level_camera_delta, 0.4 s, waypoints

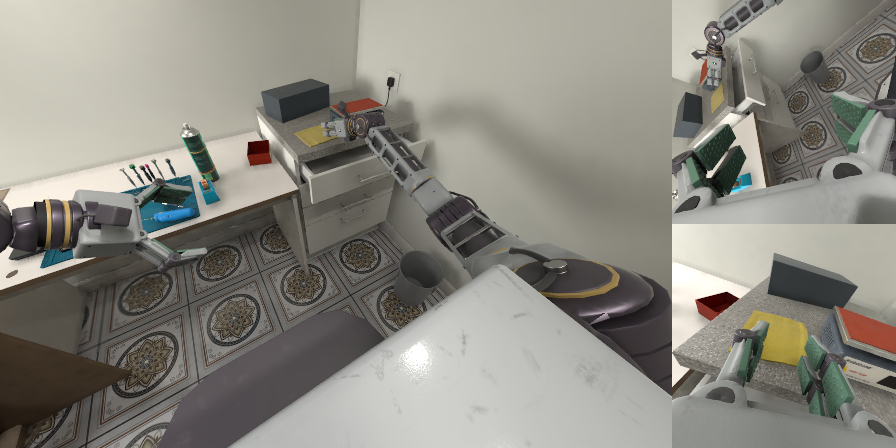R -16 392 886, -53 37 76, 82 0 57, 50. L -269 311 286, 54 62 57, 36 43 -82, 112. Camera 1339, 0 73 68, 100 0 0

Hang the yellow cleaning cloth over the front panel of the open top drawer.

R473543534500500500500 L500500500500500500500
